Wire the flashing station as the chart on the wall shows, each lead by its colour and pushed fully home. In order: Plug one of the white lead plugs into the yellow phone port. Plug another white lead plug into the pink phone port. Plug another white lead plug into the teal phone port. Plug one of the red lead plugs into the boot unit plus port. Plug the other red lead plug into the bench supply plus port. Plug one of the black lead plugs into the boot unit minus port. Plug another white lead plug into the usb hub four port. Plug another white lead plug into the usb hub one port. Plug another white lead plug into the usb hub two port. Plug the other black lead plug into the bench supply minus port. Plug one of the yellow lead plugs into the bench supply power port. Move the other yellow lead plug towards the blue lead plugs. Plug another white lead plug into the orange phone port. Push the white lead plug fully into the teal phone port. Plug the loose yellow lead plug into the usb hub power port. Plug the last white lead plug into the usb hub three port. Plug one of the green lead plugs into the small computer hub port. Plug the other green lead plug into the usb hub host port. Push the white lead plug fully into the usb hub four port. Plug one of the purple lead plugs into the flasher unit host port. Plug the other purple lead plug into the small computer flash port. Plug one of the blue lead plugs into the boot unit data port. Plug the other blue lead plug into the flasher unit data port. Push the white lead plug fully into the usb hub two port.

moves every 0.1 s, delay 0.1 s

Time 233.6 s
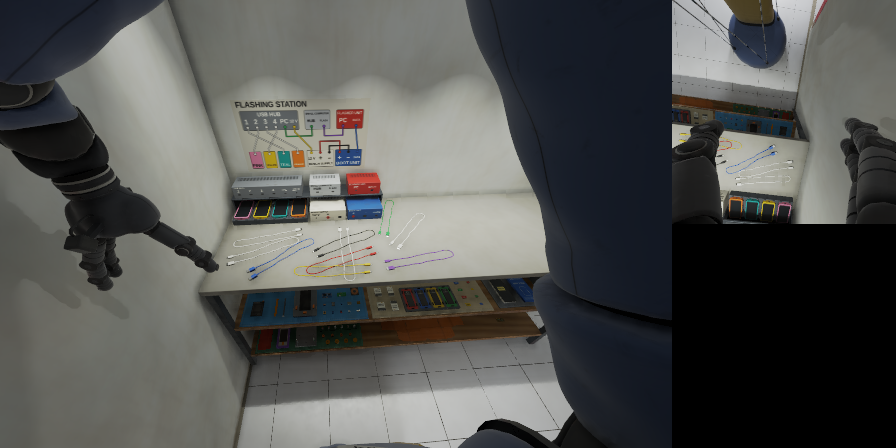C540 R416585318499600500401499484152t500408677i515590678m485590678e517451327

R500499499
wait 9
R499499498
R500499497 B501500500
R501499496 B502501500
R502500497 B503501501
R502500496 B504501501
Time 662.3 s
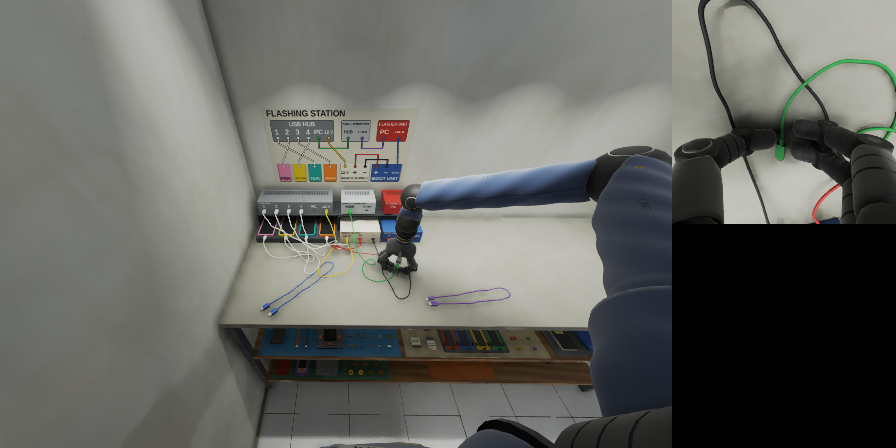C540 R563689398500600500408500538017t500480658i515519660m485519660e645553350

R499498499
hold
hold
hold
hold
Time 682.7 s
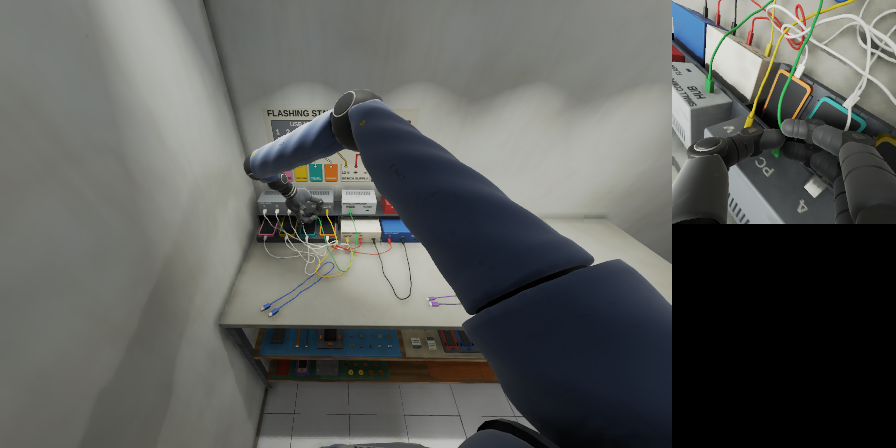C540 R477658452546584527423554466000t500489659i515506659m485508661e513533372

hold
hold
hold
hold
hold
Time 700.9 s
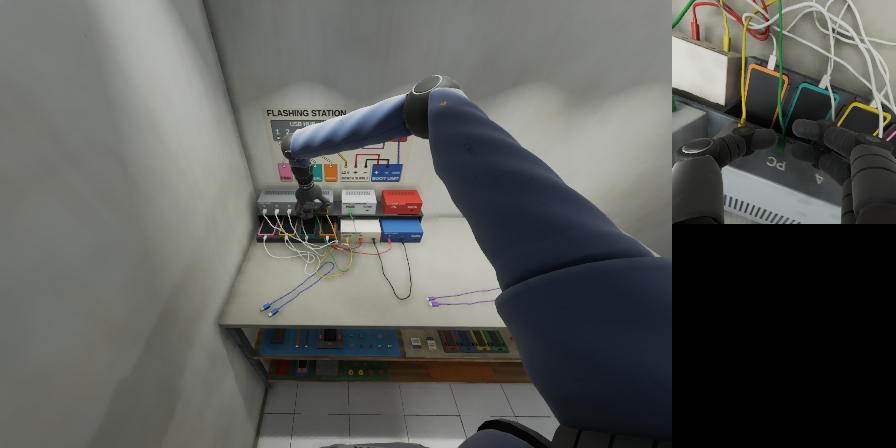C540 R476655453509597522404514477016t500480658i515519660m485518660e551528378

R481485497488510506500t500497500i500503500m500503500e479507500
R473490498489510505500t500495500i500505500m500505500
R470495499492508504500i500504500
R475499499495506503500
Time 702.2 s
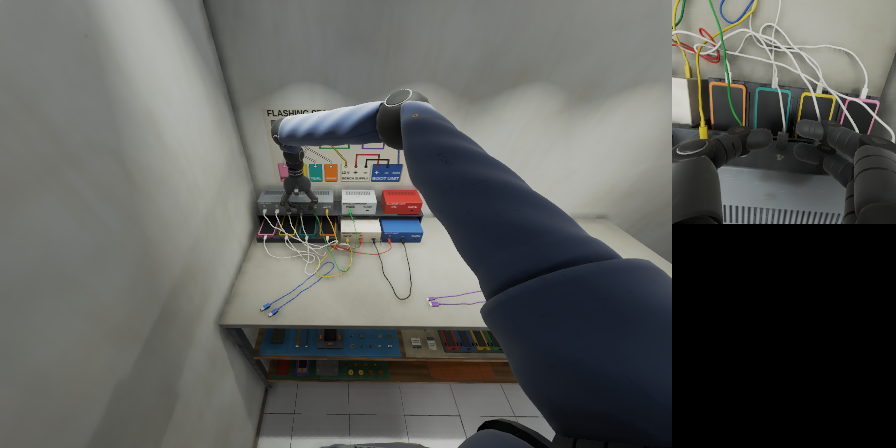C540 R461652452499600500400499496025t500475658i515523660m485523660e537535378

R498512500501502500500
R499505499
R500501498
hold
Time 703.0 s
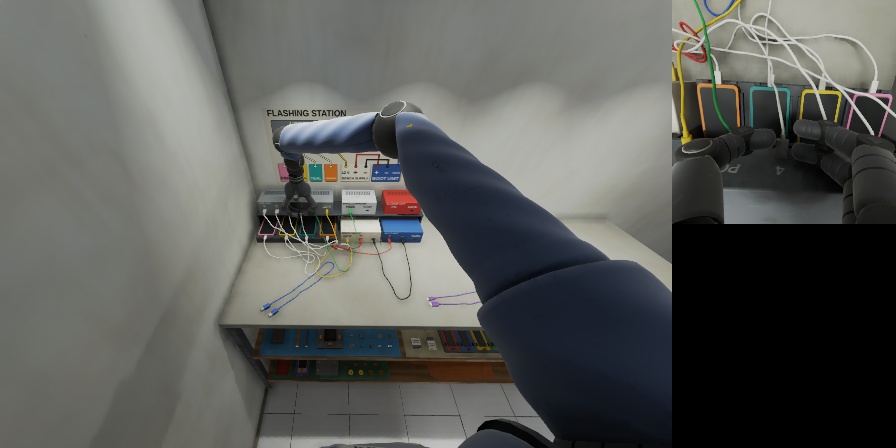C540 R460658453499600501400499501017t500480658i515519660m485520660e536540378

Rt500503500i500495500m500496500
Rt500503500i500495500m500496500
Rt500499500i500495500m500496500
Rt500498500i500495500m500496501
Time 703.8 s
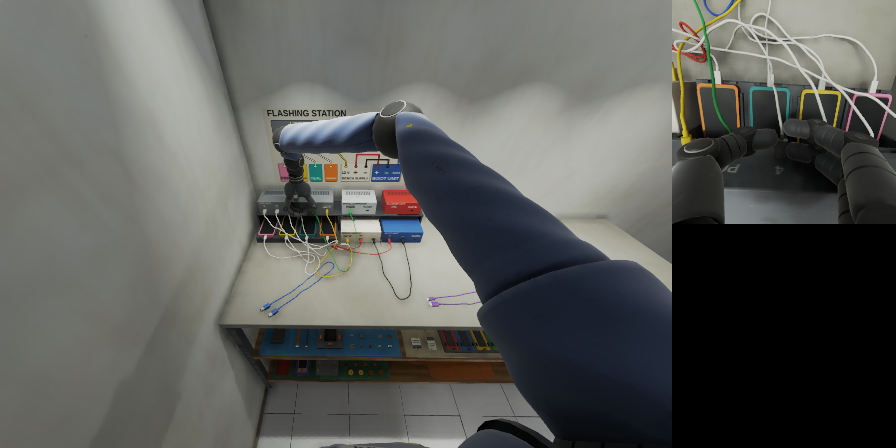C540 R460658453499600501400499501007t500482659i515508660m485514660e536540378

Rt500505498m500496499
Rt500505498i500498499
Rt500506497i500498499m500494498
Rt500506497i500498499
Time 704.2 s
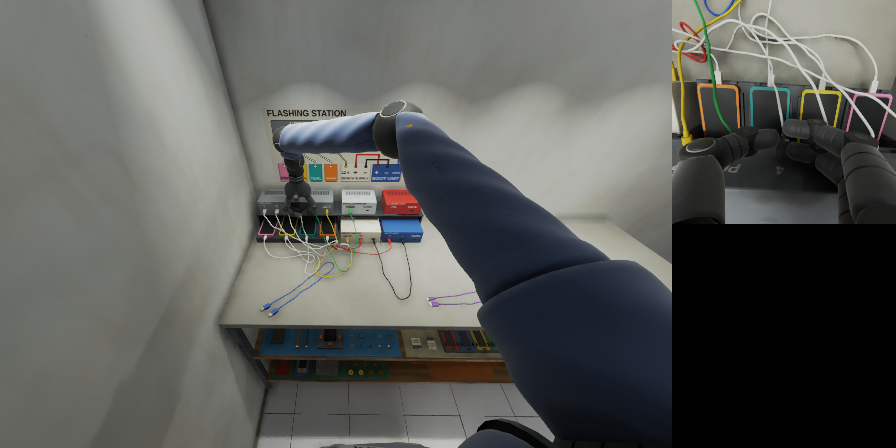C540 R460658453499600501400499501005t500483659i515508659m485514660e536540378

R499498499t500507497i500498499m500493497
R500497499
R500497500t500508496i500498499m500491496
R500497501
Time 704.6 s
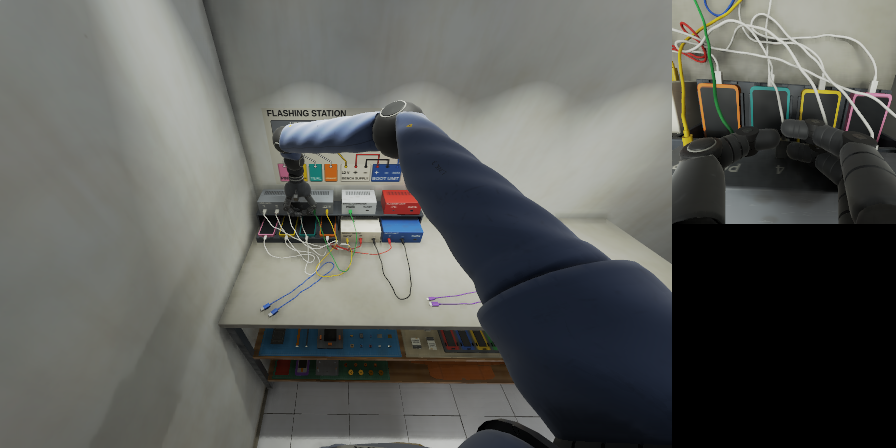C540 R460657453499600501400499501003t500484659i515506658m485515661e536540378

R500497502t500509495i500497499m500489495
R500498502
R500498502t500509495m500488494
R500498503t500510494i500498499m500487493
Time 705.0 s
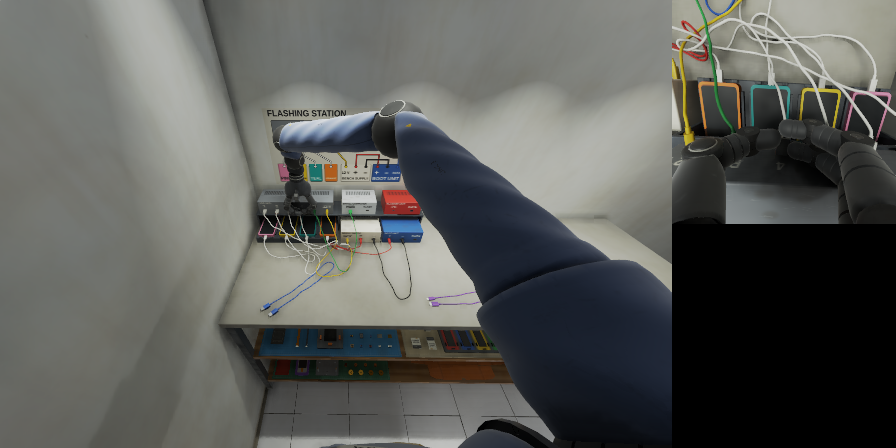C540 R461657454499600501400499501001t500485659i515503657m485515662e535540378

R499499503
R499499503
hold
hold
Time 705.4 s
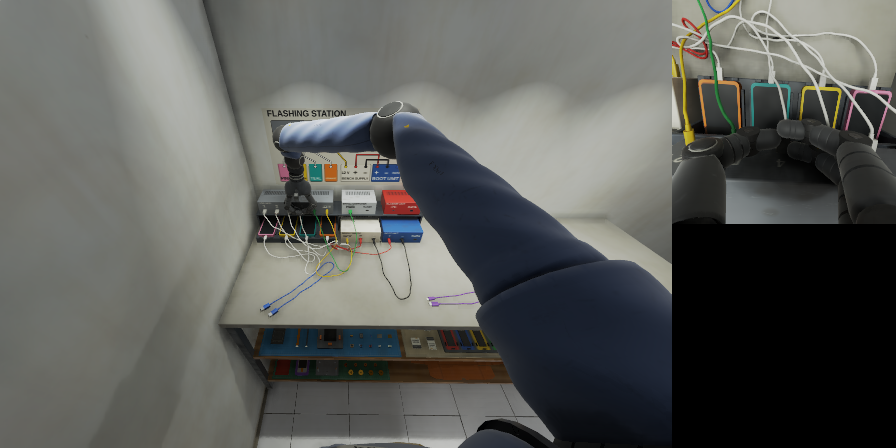C540 R460657455499600501400499500001t500485659i515501656m485515662e534540378

R500499501t500512493i500498499m500485492
R500499500t500509495m500488494
Rt500503498i500499500m500496498
Rt500499500i500502500m500501500
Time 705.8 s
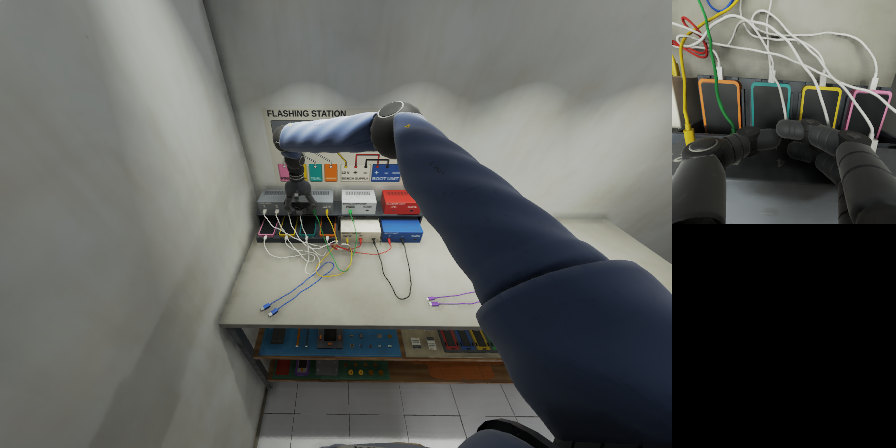C540 R460657455499600501400499500000t500485659i515500656m485515662e535540378

Rt500497500i500504501m500502500
Rt500496500i500505501m500504500
Rt500495500i500505500m500506500
R499498499t500495500i500514502m500510500
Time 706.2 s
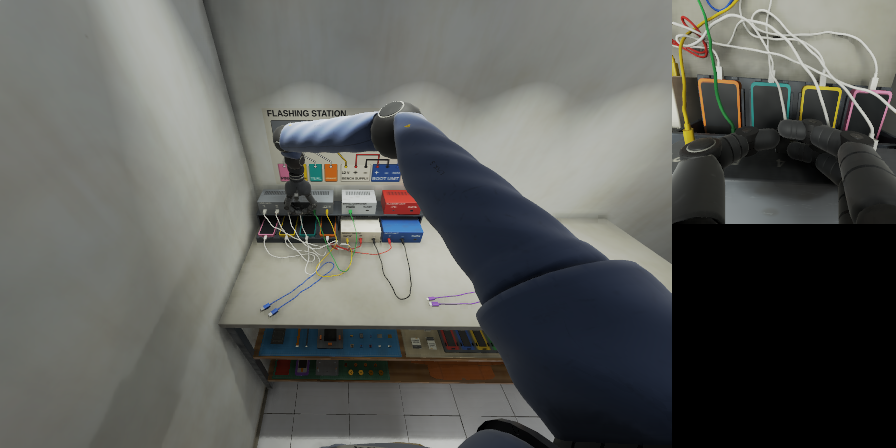C540 R461657455499600501400499500004t500482660i515503656m485515661e535540378

Rt500497499i500514502m500510499
Ri500512503m500509499
hold
hold
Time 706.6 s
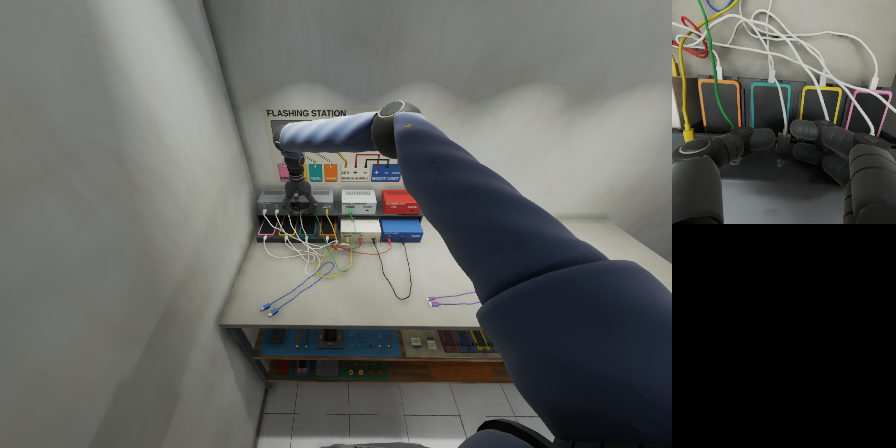C540 R460657455499600501400499500020t500478659i515517658m485523660e535540378

R500500497499498500500
R500501495499495500500m500502501
R500502494500495499500m500499501
R500501494500496499500m500495500
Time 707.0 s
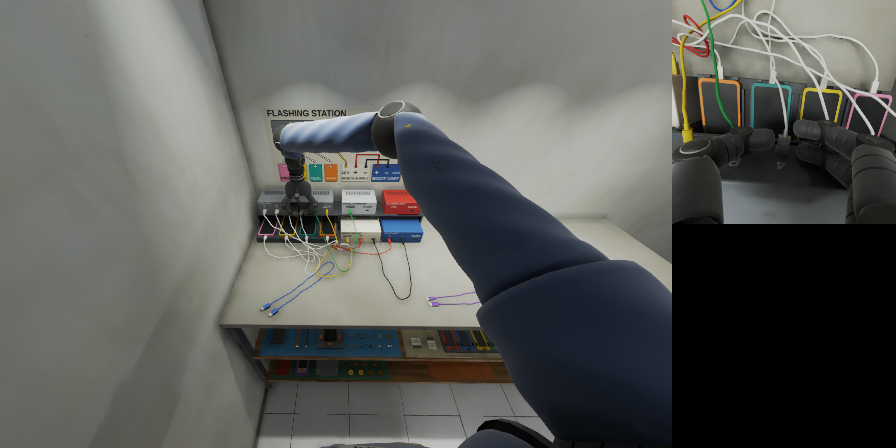C540 R461658454499600500400499496023t500478658i515520659m485527660e535540378

R499499496500498500500m500494500
Rm500494500
R500499498
Rt500503500i500497501m500496500
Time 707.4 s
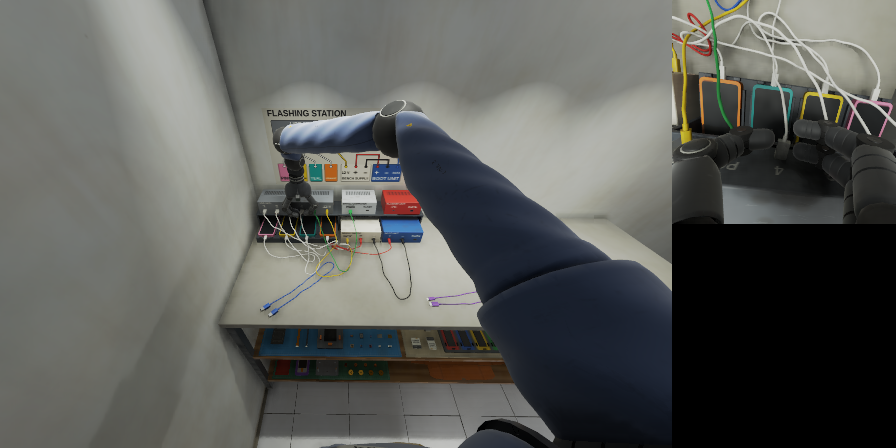C540 R461658453500600501400500493020t500478658i515520659m485521660e536539378

R499499498t500504500i500496501m500495500
Rt500504500i500495500m500495500
Rt500504500i500495500m500495500
Rt500504500i500495500m500495500
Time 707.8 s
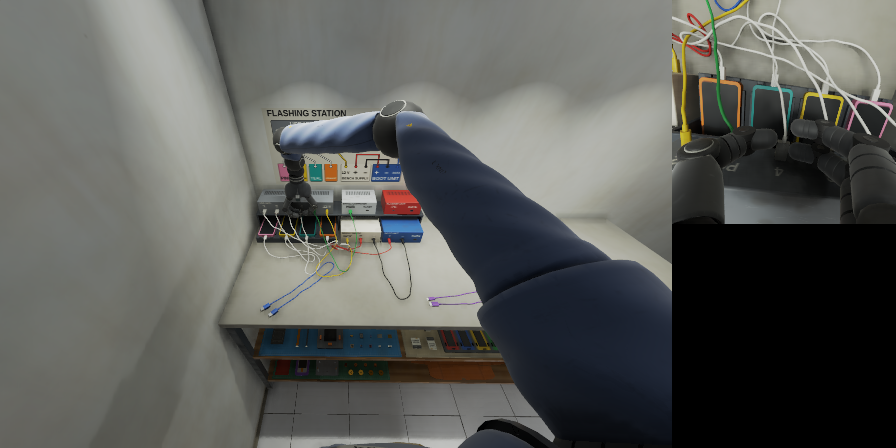C540 R461658453500600500400500493012t500481659i515516660m485516660e536539378

Rt500504500i500495500m500495500
Rt500499500i500495500m500501500
Ri500495500
Rt500504497i500498498m500495497
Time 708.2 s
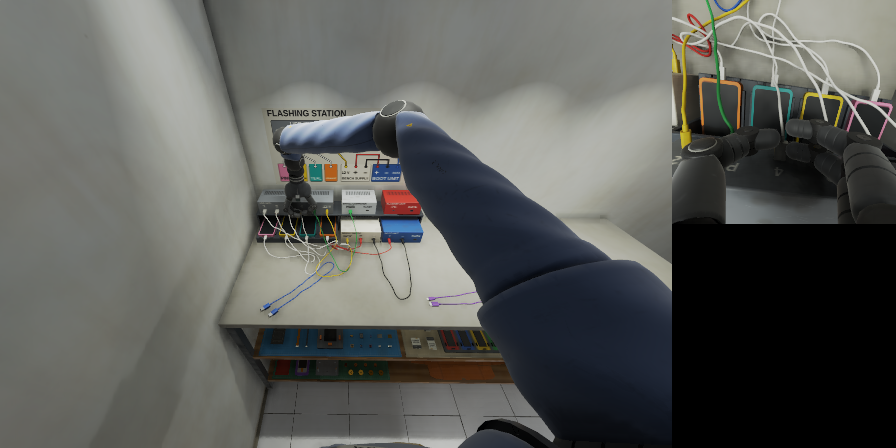C540 R461658453500600500400500493006t500484659i515510660m485514661e536539378

Rt500509495i500496496m500491496
Rt500512493i500494495m500488494
Rt500510495m500490495
Rt500508496i500497499m500489495
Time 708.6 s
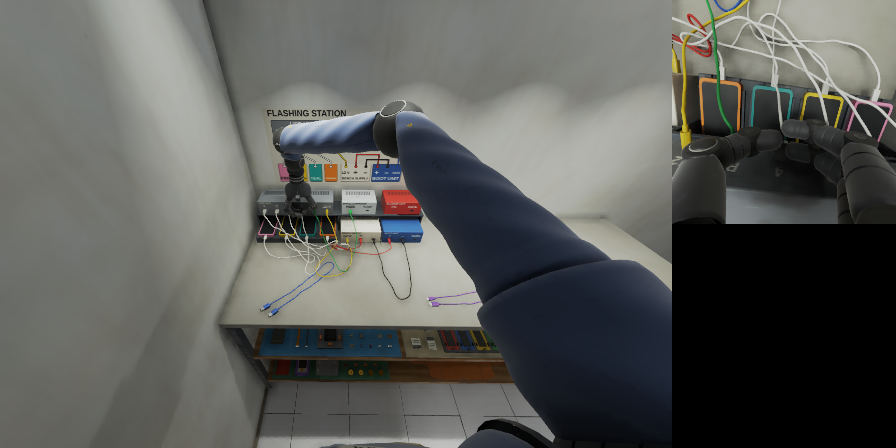C540 R461658453500600501400500493000t500487657i515505657m485513660e536539378

Rt500507497i500500501m500490495
Rt500507496i500500501m500489495
Rt500509494i500498499m500487493
R499499500t500509495
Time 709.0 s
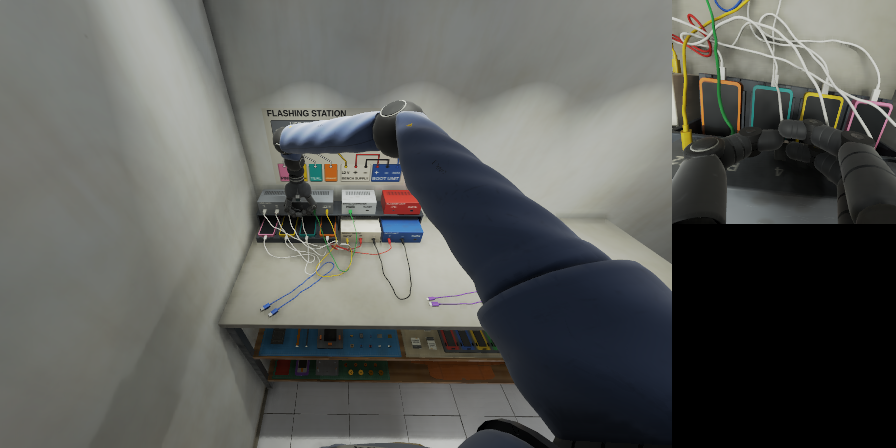C540 R461658453500600501400500493000t500488657i515503656m485513661e536539378

Rt500510495i500497499m500486493
R500499501
R500499502
R500499503t500510494i500497499m500484492
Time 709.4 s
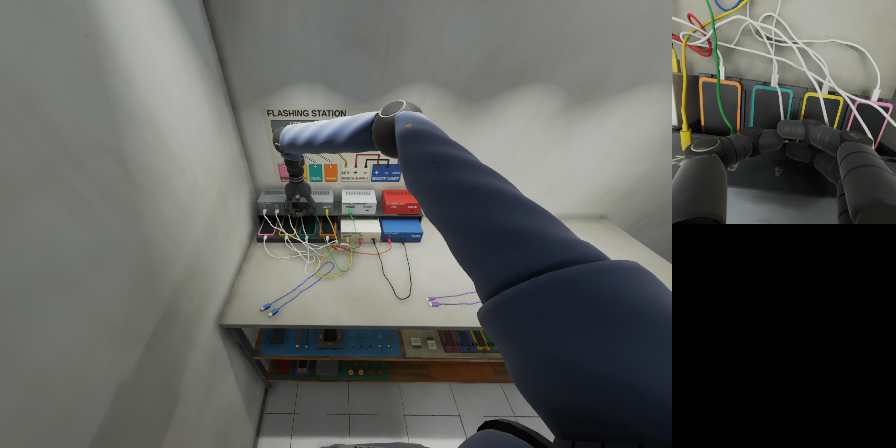C540 R461658453500600500400500493000t500488658i515502656m485514661e535540378

R500498504
R500498505
R500498507
R500499507
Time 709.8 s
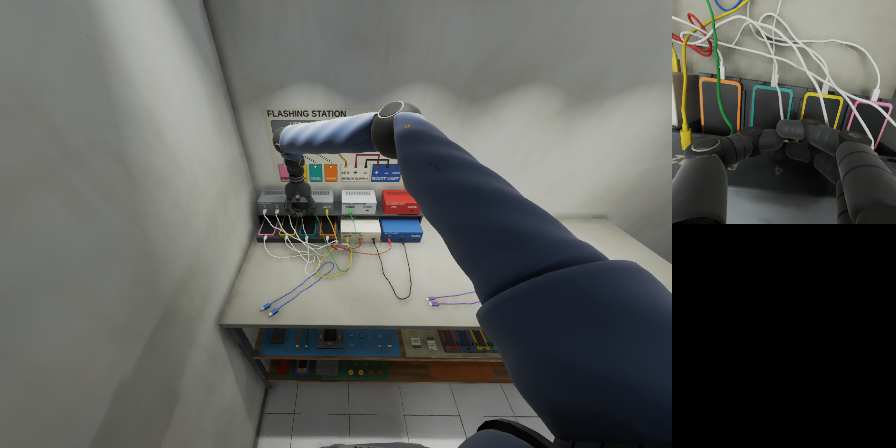C540 R461658454500600500400500493000t500488658i515501656m485513662e535540379

R499499499t500512493m500485492
R500499499
hold
hold
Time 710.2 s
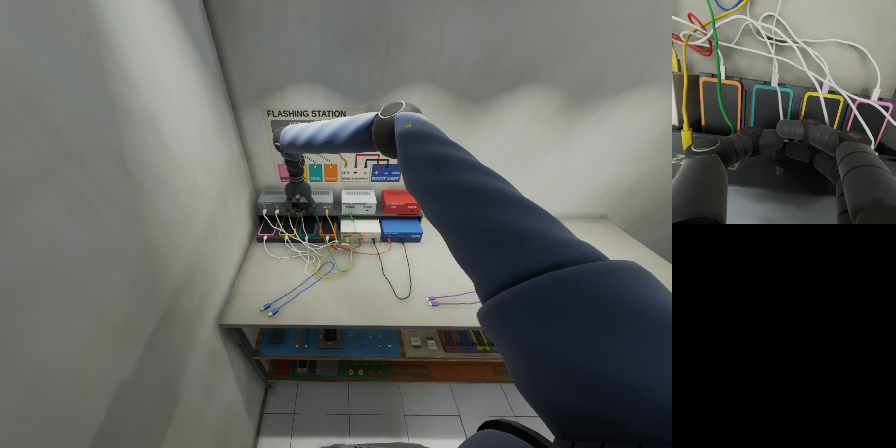C540 R461658454500600501400500493000t500488658i515501656m485513662e535540379

hold
hold
R500498501
R500497501
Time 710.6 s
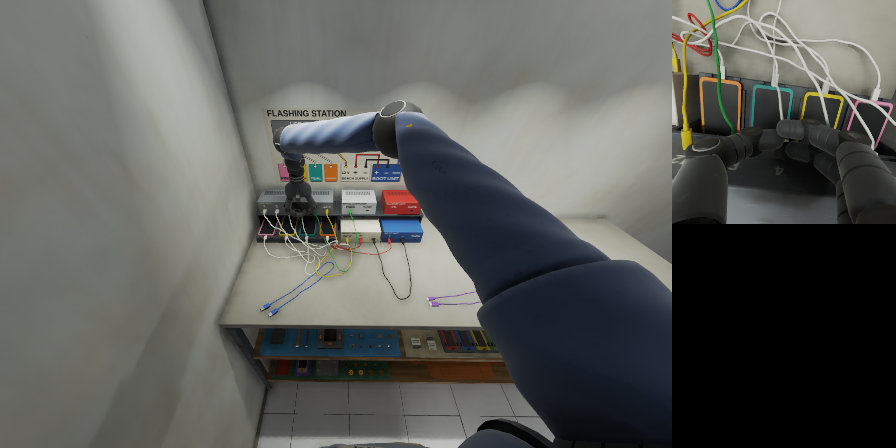C540 R461658453500600501400500493000t500488658i515501656m485513662e536540379

R499496502
R499496503
R500496504
R500496505
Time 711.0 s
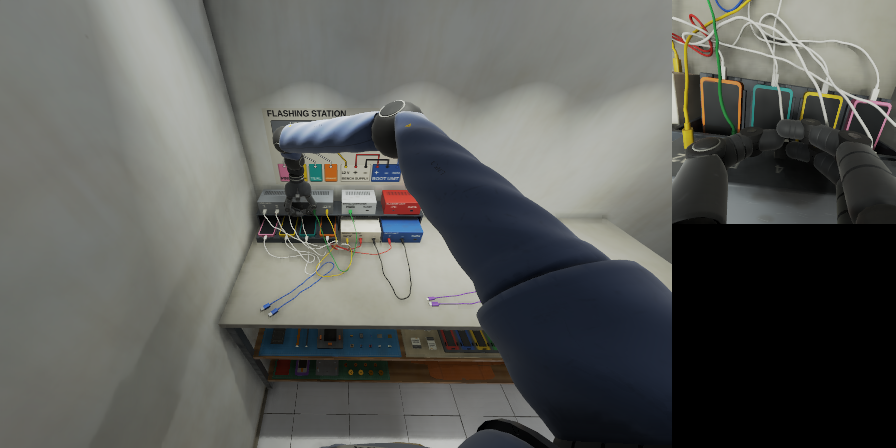C540 R461657454500600500400500493000t500489658i515501656m485513662e535540379

hold
R500498505
hold
hold
R500499503
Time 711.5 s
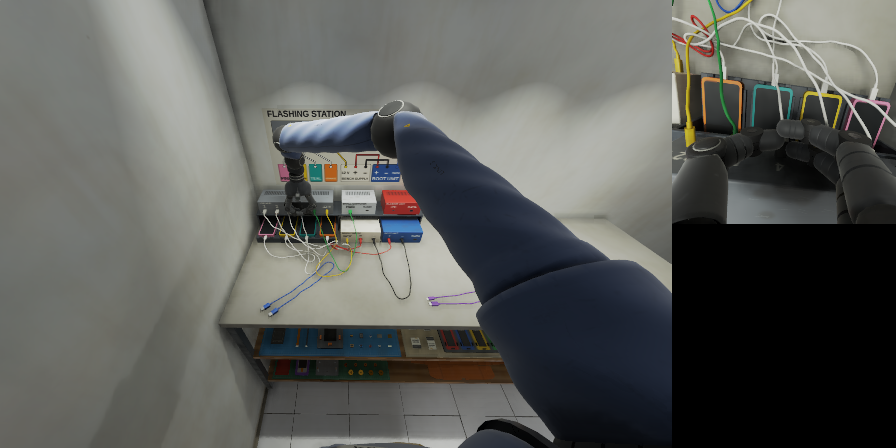C540 R461657454500600500400500493000t500489658i515501656m485513663e535540379

R500499501t500508495m500488494
Rt500503498i500499499m500496498
R500498501t500499500i500501500m500501500
Rt500498500i500502500m500502500
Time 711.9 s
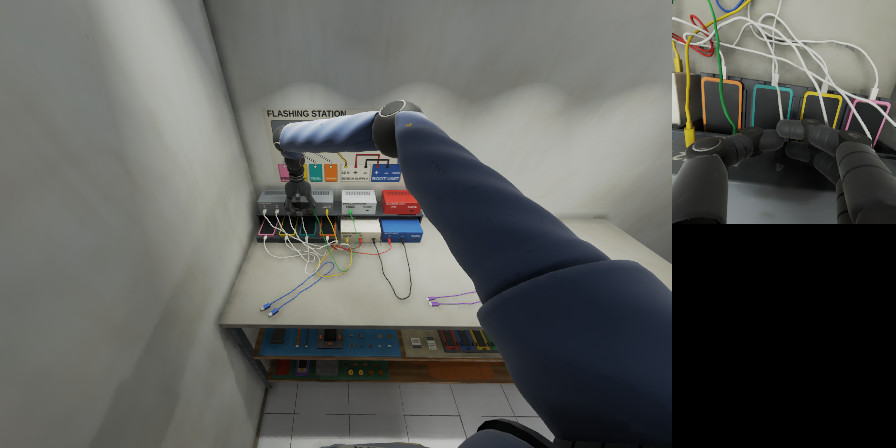C540 R461657454499600500400500493000t500489658i515501656m485513663e535539379

Rt500496500i500504500m500504500
R500498501t500495500i500505500m500505500
Rt500486503i500516502m500509499
Rt500485503i500515503m500506498
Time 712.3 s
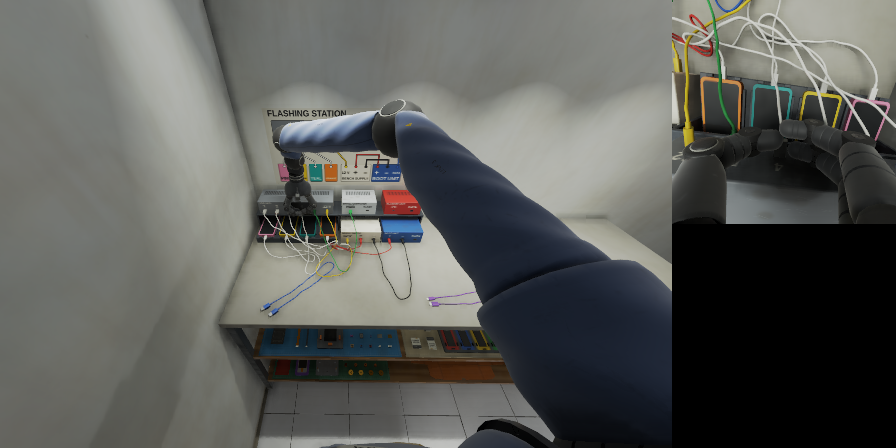C540 R461657454499600500400499493001t500487657i515505656m485517662e535539378

Rt500485503i500512503m500503498
Rt500495500i500506502
Rt500503499
Rt500506499
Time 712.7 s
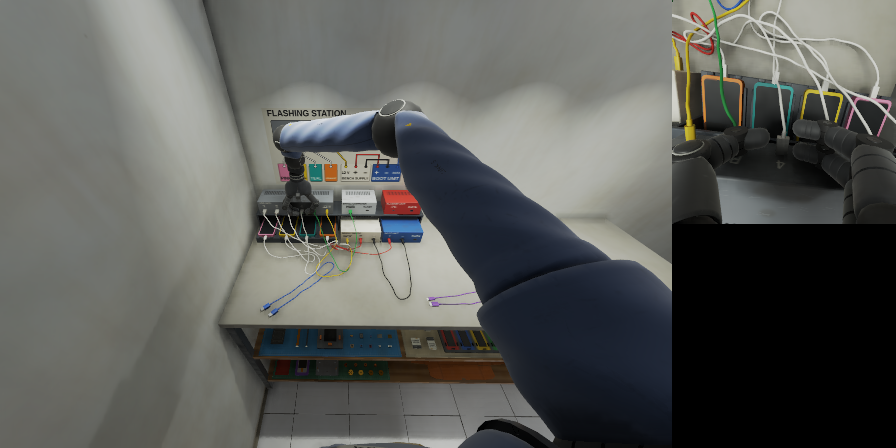C540 R461657454500600500400500493027t500471660i515520660m485522660e535539378

Ri500501500
hold
R500498498
hold
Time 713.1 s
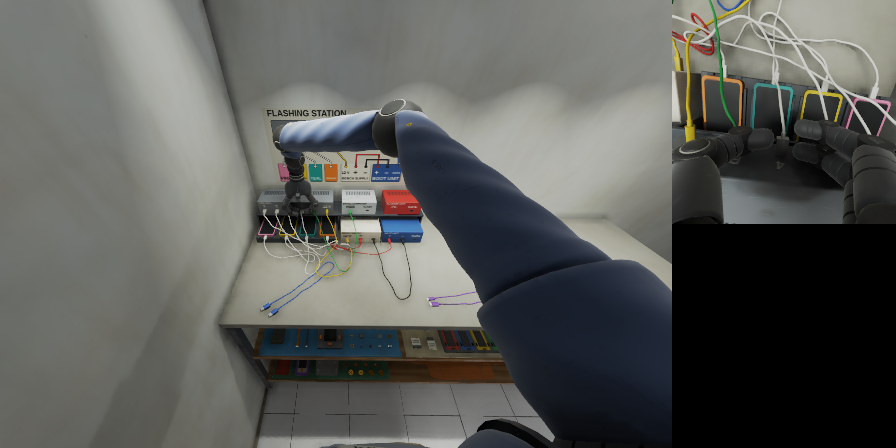C540 R461657454500600500400500493022t500477659i515521660m485522660e535539378

hold
R499499498
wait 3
R500487494
R500476487
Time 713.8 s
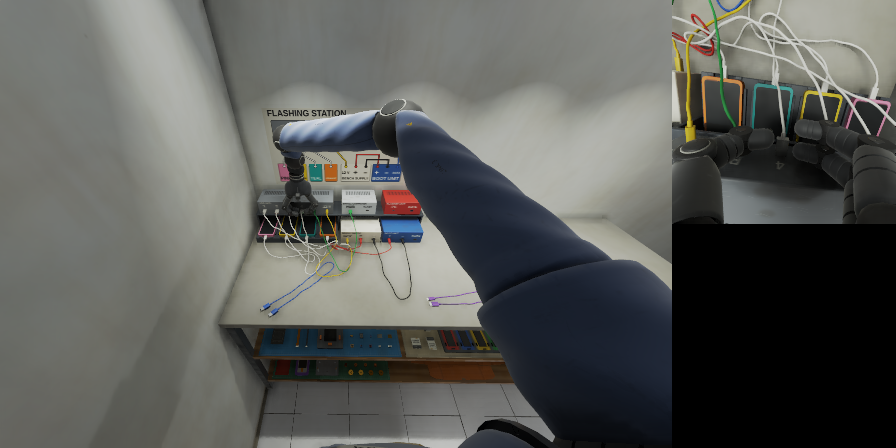C540 R461657454500600500400500493022t500477659i515521660m485522660e536539378

R500477472
R500486456e526487501
R502494445e530491501
R505498441499498500500t500498500i500502500m500502500e532496501
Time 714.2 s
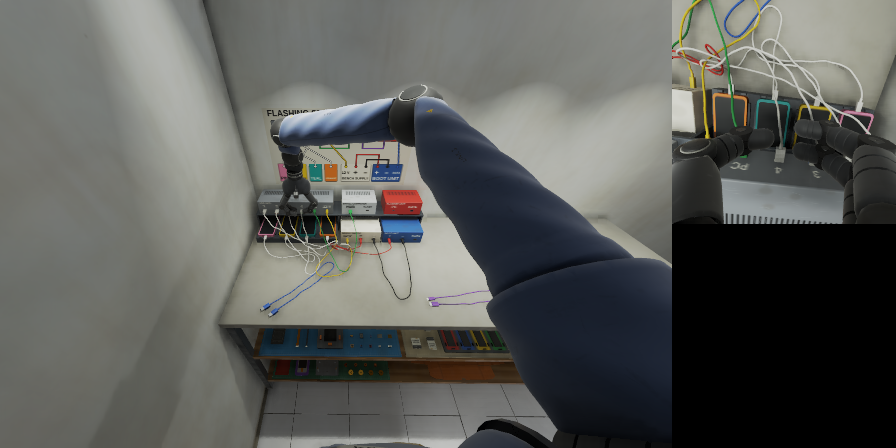C540 R461649442500600501400500493022t500477659i515521660m485522660e546532378

R517501445499494500500e538497500
R530499452499490500500e546494498
R544498463498486501500e552494496
R552497473498483501500
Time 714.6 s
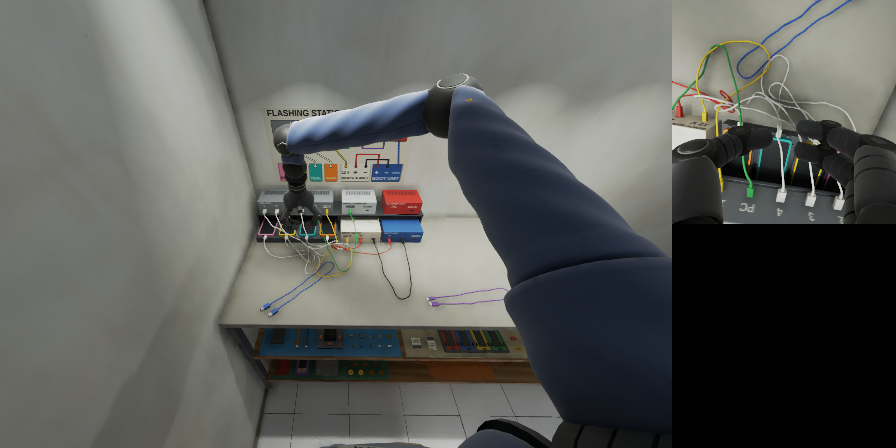C540 R469648419499600502401500484025t500475659i515523660m485523660e564527378

R556498478498482500500
R556497480498482500500
R556496481498482500500e554493485
R557497481498482500500e553492482
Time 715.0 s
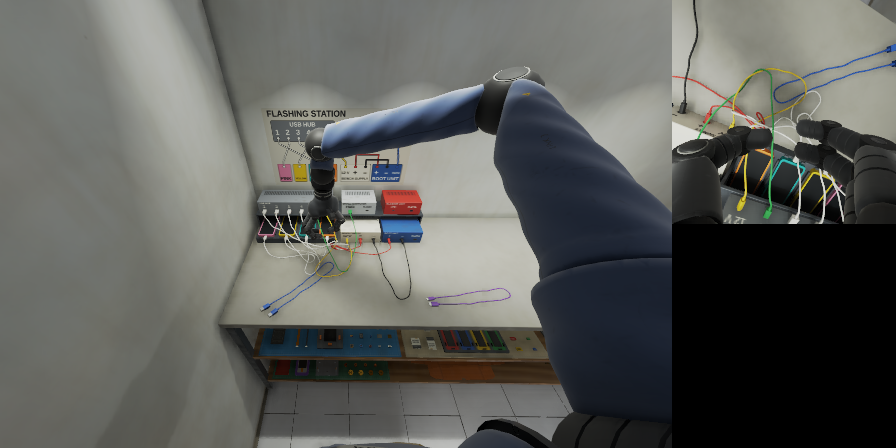C540 R492648409498600501409498459026t500475659i515523660m485524660e589524374

R556498480499481500500e553495480
R556501479499481500500e551498479
R555504479498481500500e548501478
R554509477498480500500e546504477
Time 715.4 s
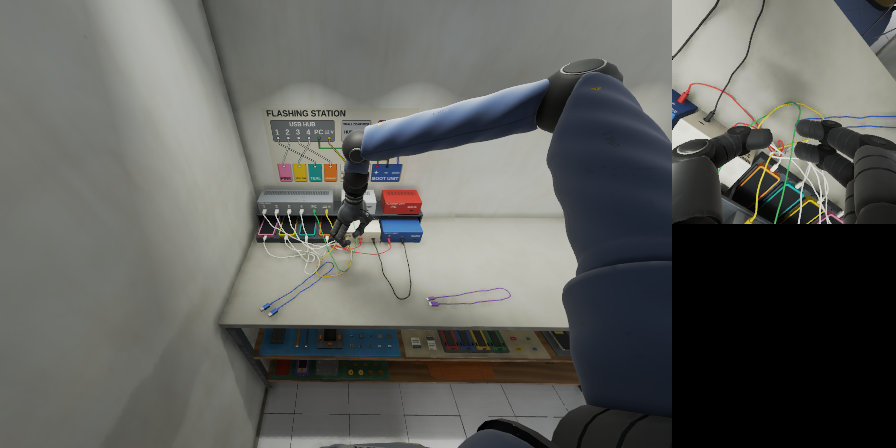C540 R517647401497600499424497435026t500475659i515523660m485524660e613521365

R552513476498480500500e543507477
R550514476499480500500e542508476
R550515475499480500500e542510474
R550515475499480499500e541512473
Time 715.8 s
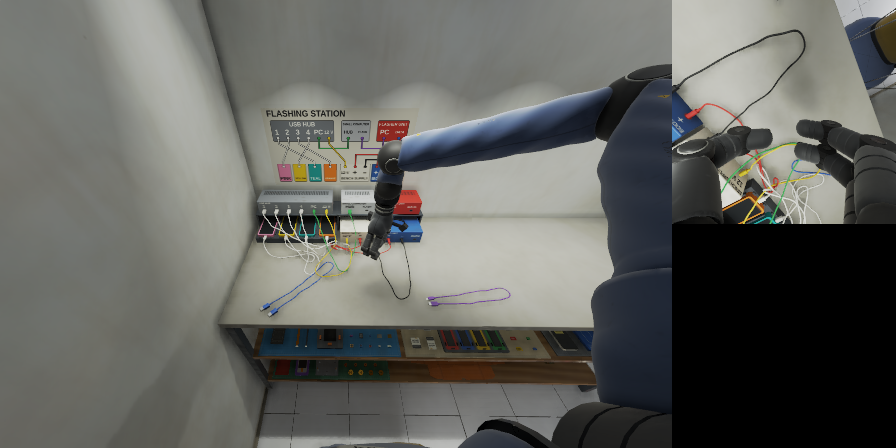C540 R540653391497600496447495415026t500475659i515523660m485524660e633523354

R551516475499479499500e538511472
R550516475499479500500e536510470
R549517475499480500500
R548518476499481499500
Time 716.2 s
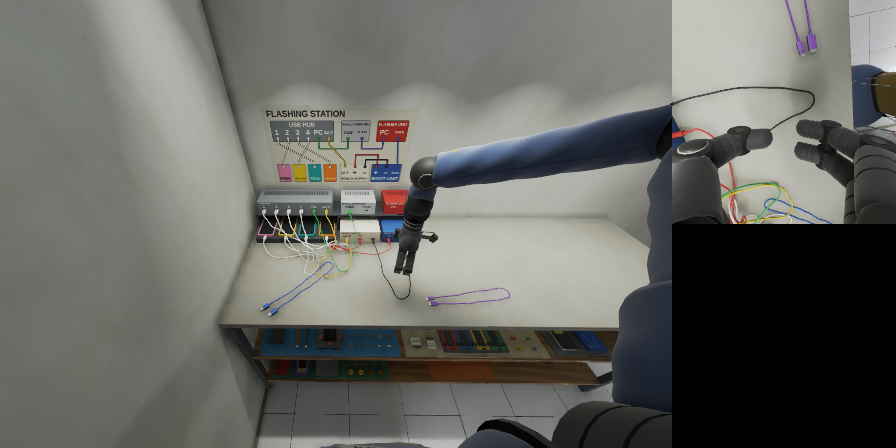C540 R563660380498600494477494403026t500475659i515523660m485524660e651527341

R545521477499482499500e533528469
R540524478499484499500e531531470
R533524481499487499500e524531475
R525520486500490499500e519524479
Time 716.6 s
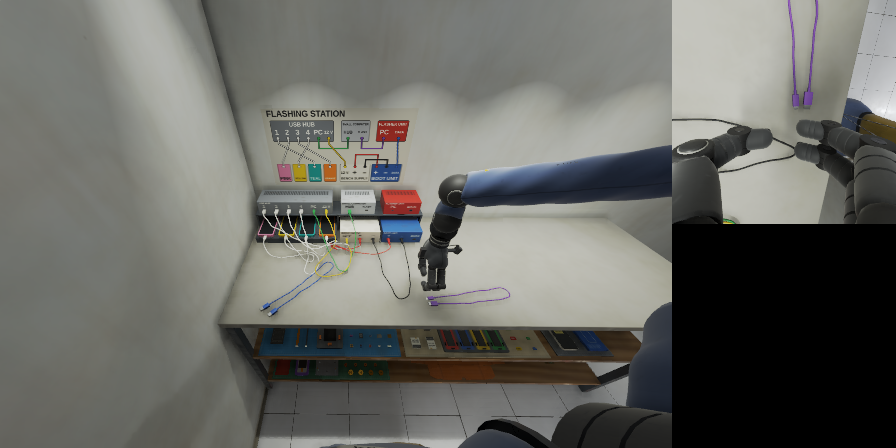C540 R583670370500600492504492400026t500475659i515523660m485524660e666537328

R518516489500493499500e511516486
R512510492500495500500
R505504495500497500500
R501500498
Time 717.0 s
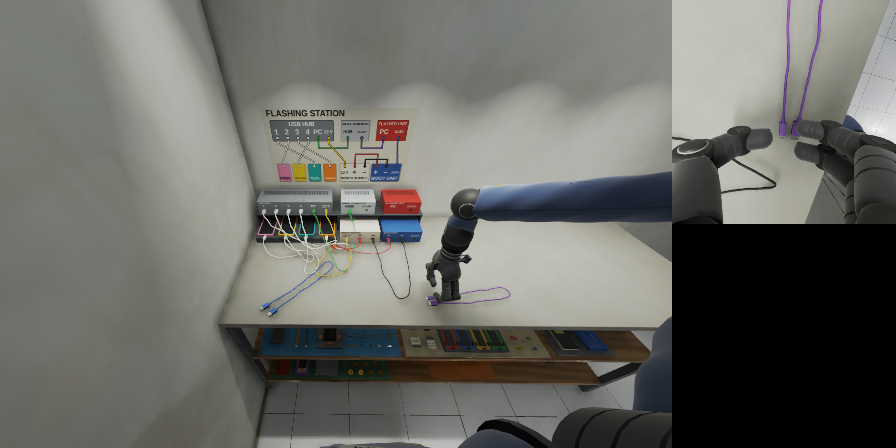C540 R592678366501600492516492402026t500475659i515523660m485524660e671544321

hold
hold
R495504498499501499500t500504500i500496500m500496500
R491510497t500503499i500499499m500498499
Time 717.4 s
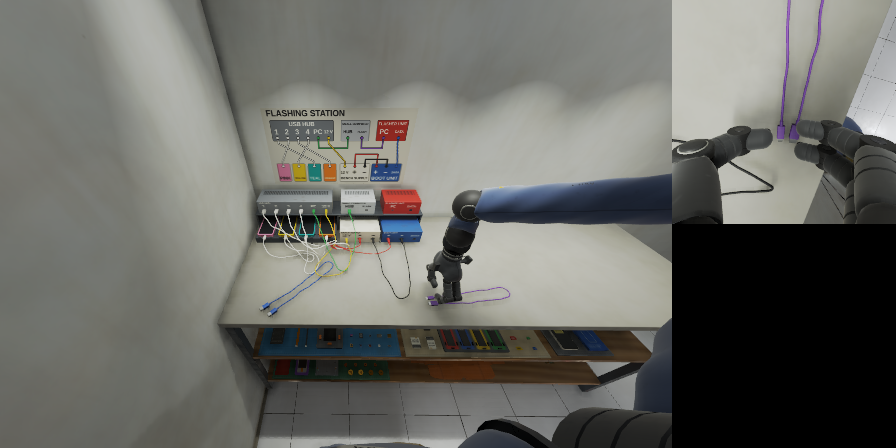C540 R592678365501600492517492402025t500475659i515523660m485524660e672544320

R490514498499500500500t500503500i500497500m500497500
R492515498499500500500t500501500i500499500m500499500e495513508
R496513498t500502499i500498499m500498499e500515502
R499510499t500499500i500499500m500499500e500513500
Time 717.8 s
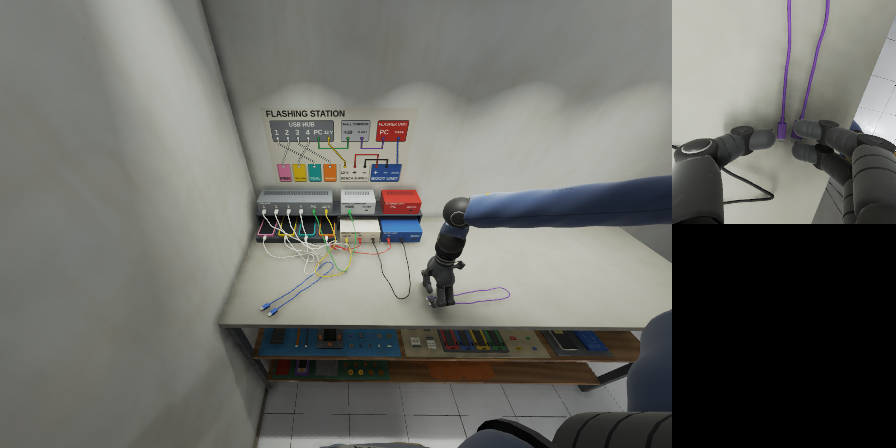C540 R589686365502599490516489402019t500479659i515520660m485521660e668548325

Rt500501499i500498499m500498499
Rt500499500i500500501m500499500
R498499498t500502499i500499500m500499500
Rt500503499i500498500m500498500
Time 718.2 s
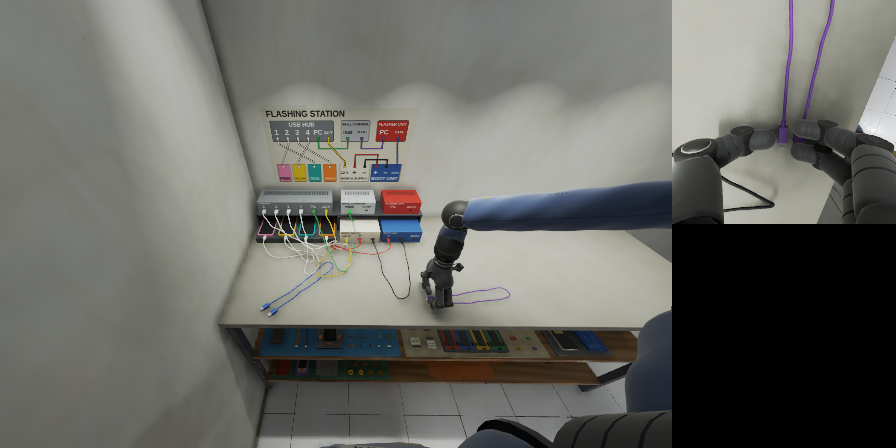C540 R589688365502599490516490402018t500479658i515519660m485519659e668551326

R499499499t500504499i500497499m500497499
Rt500504499i500497499
Rm500498499
Rt500502500i500498500m500498500
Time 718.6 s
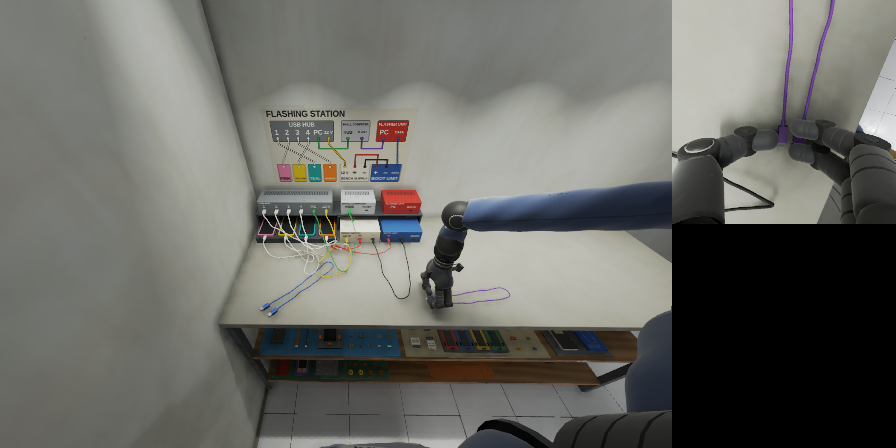C540 R589688365502599490516490402010t500483657i515516659m485516658e668551326

Rt500502500i500498500m500498500
Ri500498500m500498500
Rt500502500i500498500m500498500
Rt500502500i500498500m500498500
Rt500502500i500498500m500498500
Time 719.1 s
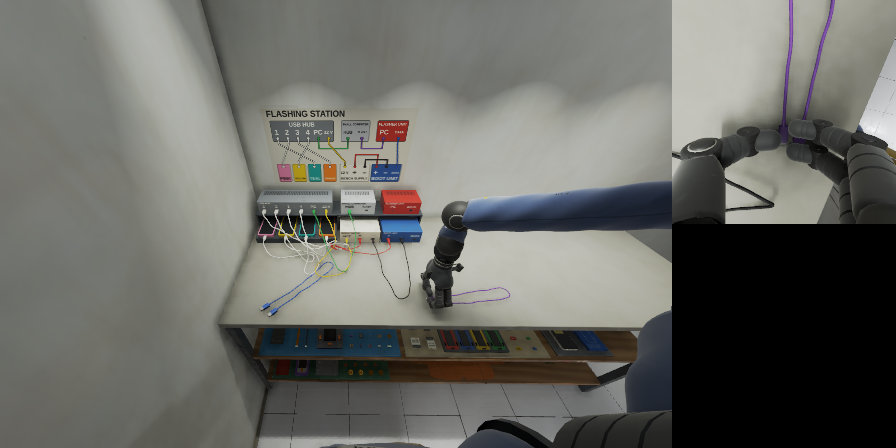C540 R589688365502599490516490402005t500486657i515514658m485514658e668551326

Rt500502500i500498500m500498500
Rt500502500i500498500m500498500
Ri500498500m500498500
Rt500502500i500498500m500498500
Rt500502499i500498500m500498500
Rt500502499i500498500m500498500
Rt500502500i500498500m500498500
Rt500500503i500499502m500499502
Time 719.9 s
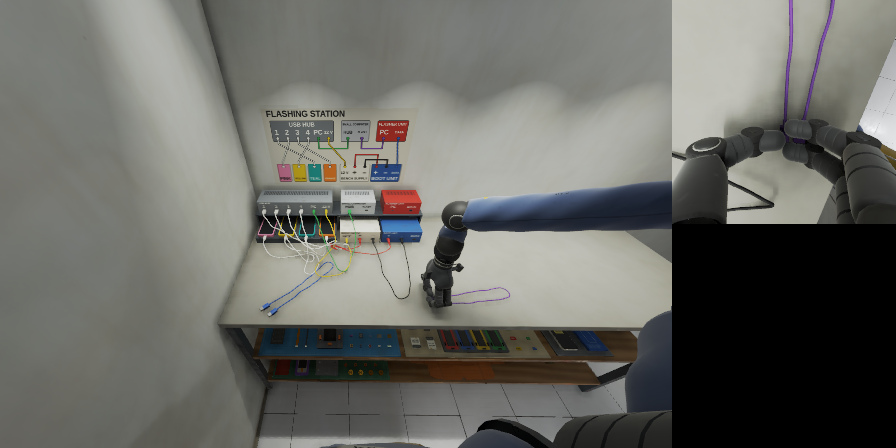C540 R589688365502599490516490402000t500491656i515509658m485509658e668551326

Rt500498502i500501501m500501501
Rt500501500i500499500m500499500
Rt500503499i500497499m500497499
Rt500501499i500499499m500499499
Rt500490501i500510501m500510501
Rt500480503i500521502m500521502
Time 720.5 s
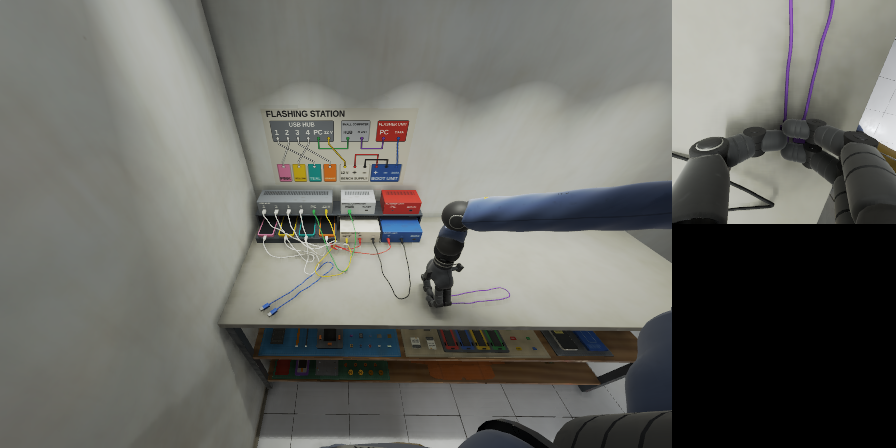C540 R589688365502599490516490402000t500491657i515508659m485508659e668551326

Rt500479502i500523501m500522501
Rt500483501i500518500m500517500
Rm500511500
Ri500504500
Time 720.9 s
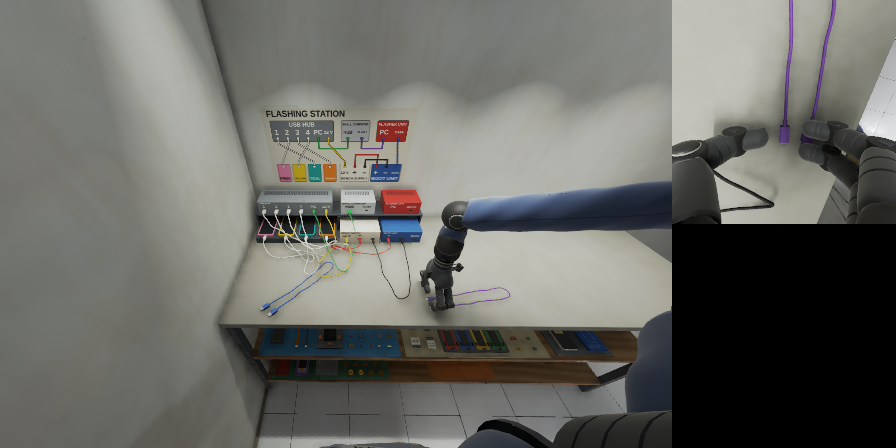C540 R589688365502599490516490402040t500468659i515531660m485530659e668551326

Ri500501501
Ri500499501
Ri500499500
Rm500501501
hold
Rm500500501
hold
R500499498
R500499496501500500500m500499501
